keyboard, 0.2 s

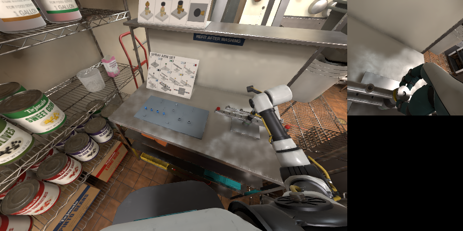R 478 500 465, -1 100 1, 64 0 77, 24, tips 15 28 124, 24 66 125, 6 67 124, -10 42 56, -22 42 51. Base. Camera 1525, 0 76 66, 100 0 0

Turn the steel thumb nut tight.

> w1 e22 x15 thumb 0 4 -2 index 0 -2 -1 middle 0 -2 -1
